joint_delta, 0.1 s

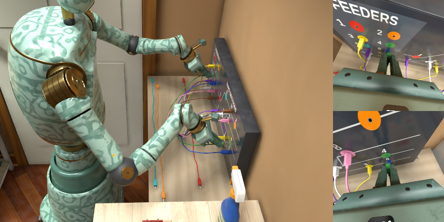R joints 38 30 -38 105 38 -91 -107, 594 -215 126, 71 -5 -70, -7 -100 -1, 11. L joints 53 24 -45 102 49 -101 -106, 618 146 196, 71 -3 -70, -5 -100 0, 11. Torso joints 328. Base. Camera 257 -1037 1026, 11 74 -66, 99 -12 4

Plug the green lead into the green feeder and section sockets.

R507496498489500504496489 L504497499490497507496489 B500500500
